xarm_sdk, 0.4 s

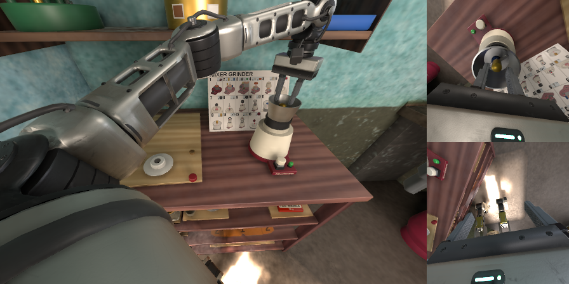R 377 -145 257, 0 0 -100, 0 -100 0, 110. L 583 174 235, -1 0 -100, 4 100 0, 36. Head 42 42. Camera 103 56 435, 56 50 -66, 66 -75 0
right.set_servo_cartesian([376.9, -145.3, 256.9, -179.9, 0.0, -0.1])
right.set_gripper_position(850)
left.set_servo_cartesian([583.0, 174.3, 234.9, -179.9, -0.4, 177.5])
left.set_gripper_position(278)
head.move(41.5, 41.5)

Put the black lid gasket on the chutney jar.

right.set_servo_cartesian([376.7, -145.3, 256.9, -179.9, 0.0, -0.2])
left.set_servo_cartesian([520.7, 209.3, 252.6, -179.9, -4.7, 188.1])
head.move(41.4, 41.6)
